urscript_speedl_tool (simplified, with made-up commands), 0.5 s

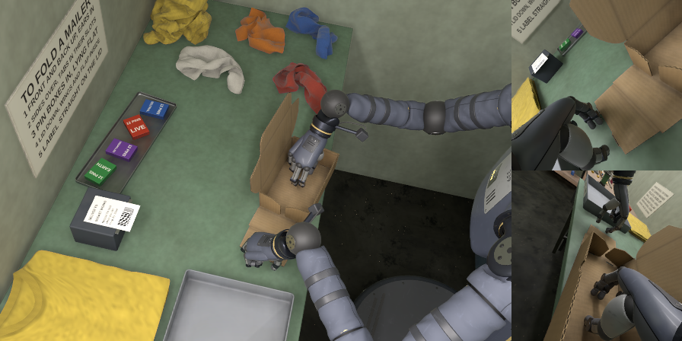R 228 1229 903, 0 100 1, -61 0 -79, 34, tips 15 22 124, 24 70 125, 6 72 125, -10 40 66, -22 39 59. L 114 1223 639, 10 99 -6, 85 -12 -51, 35, tips 15 -22 124, 23 -72 125, 6 -72 125, -10 -40 66, -22 -39 60. Base. Camera 1246, 6 80 60, 100 -7 0

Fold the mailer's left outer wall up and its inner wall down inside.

right: speedl(in_tool([0.000, 0.000, 0.000, 0.00, 0.00, 0.00]), a=5)
right: rq_move(146)
right: set_thumb([0.002, -0.002, 0.001])
right: set_index([0.000, 0.003, -0.001])
right: set_middle([0.002, 0.000, -0.001])
right: set_ring([0.000, 0.000, 0.000])
right: set_little([0.000, 0.000, 0.000])
left: speedl(in_tool([0.021, 0.002, 0.016, -0.01, 0.01, -0.02]), a=5)
left: rq_move(161)
left: set_thumb([0.000, 0.000, 0.000])
left: set_index([0.000, 0.000, 0.000])
left: set_middle([0.000, 0.000, 0.000])
left: set_ring([0.000, 0.000, 0.000])
left: set_little([0.000, 0.000, 0.000])
set_base([0.000, 0.000, 0.000])
